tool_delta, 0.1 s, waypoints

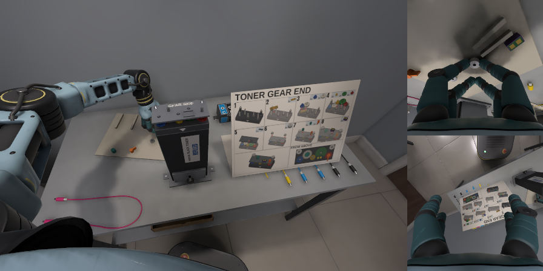R 319 98 162, 0 100 0, -97 0 25, 112, tips 19 -66 131, 19 66 131, -19 66 131, -19 -66 131. L -190 568 465, 17 97 -20, 77 0 64, 14, tips 19 14 131, 19 -16 131, -19 -6 130, -19 7 130. Base. Camera 594, 0 79 61, 100 0 0

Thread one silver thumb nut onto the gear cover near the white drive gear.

R500500500 L480499448497500489486t500496499i500505498m500504499r500496499 B500500500
